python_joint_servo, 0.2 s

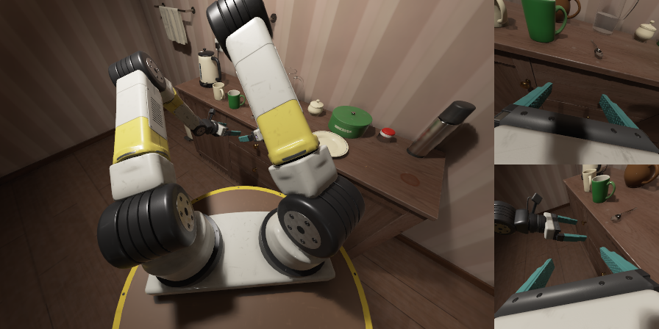R joints -36 53 -50 134 132 68 29, 609 -71 874, 65 45 -61, 57 -82 0, 107. L joints 13 65 10 91 110 30 16, 787 29 778, 60 -59 -54, -71 -71 0, 110. Camera -56 -5 1400, 66 -5 -75, -7 -100 0
right.servo_j([-0.624, 0.925, -0.879, 2.339, 2.297, 1.183, 0.503])
right.gripper.move(0.107)
left.servo_j([0.226, 1.135, 0.177, 1.587, 1.925, 0.532, 0.280])
left.gripper.move(0.110)

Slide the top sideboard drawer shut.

finish()
